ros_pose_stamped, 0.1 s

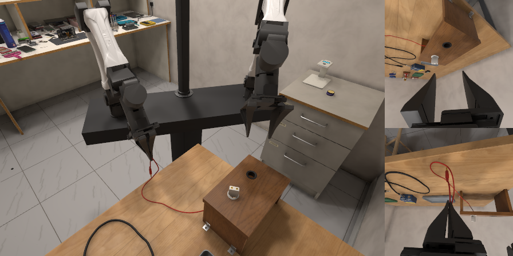R 374 -186 116, 68 24 -69, -30 95 3, 1. L 459 112 236, 66 -22 -72, 30 95 -1, 55. Camera 842 -162 622, -74 17 -65, 22 98 1
right_pose: {position: {x: 0.3744, y: -0.1859, z: 0.1164}, orientation: {x: -0.134, y: 0.910, z: 0.073, w: 0.386}}
right_gripper: {position: 0.0010}
left_pose: {position: {x: 0.4589, y: 0.1121, z: 0.2356}, orientation: {x: 0.139, y: 0.918, z: -0.062, w: 0.366}}
left_gripper: {position: 0.0553}

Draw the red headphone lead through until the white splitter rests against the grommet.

right_pose: {position: {x: 0.3983, y: -0.1456, z: 0.1072}, orientation: {x: -0.157, y: 0.903, z: 0.081, w: 0.391}}
right_gripper: {position: 0.0000}
left_pose: {position: {x: 0.4590, y: 0.1120, z: 0.2357}, orientation: {x: 0.139, y: 0.918, z: -0.062, w: 0.367}}
